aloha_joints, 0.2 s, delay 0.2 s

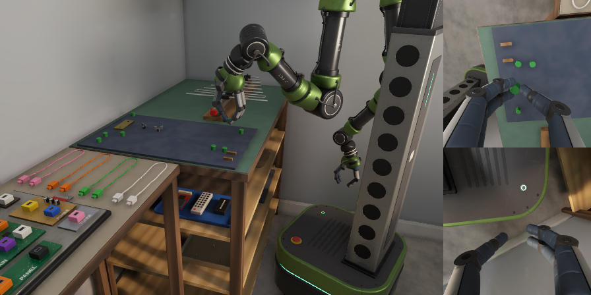R joints 0 -22 57 0 -69 0, 103 -221 415, 12 0 -99, 99 0 12, 30, tips 0 -24 146, 12 23 147, -12 23 147. L joints 70 -6 138 34 -105 140, 245 500 911, 0 0 -100, 97 22 0, 5, tips 0 11 145, 12 -11 146, -12 -11 146. Torso joints 566. Base. Camera -360 1245 1260, 59 -69 -42, -76 -65 0
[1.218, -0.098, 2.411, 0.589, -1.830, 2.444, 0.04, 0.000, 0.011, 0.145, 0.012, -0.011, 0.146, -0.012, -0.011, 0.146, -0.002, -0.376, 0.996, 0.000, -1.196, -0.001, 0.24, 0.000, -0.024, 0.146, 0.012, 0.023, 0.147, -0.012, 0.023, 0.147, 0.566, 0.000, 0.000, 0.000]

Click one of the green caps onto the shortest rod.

[0.804, -0.090, 2.408, 0.545, -1.799, 2.507, 0.00, 0.000, 0.004, 0.142, 0.012, -0.005, 0.144, -0.012, -0.006, 0.144, -0.002, -0.376, 0.996, 0.000, -1.196, -0.001, 0.24, 0.000, -0.024, 0.146, 0.012, 0.023, 0.147, -0.012, 0.023, 0.147, 0.566, 0.000, 0.000, 0.000]
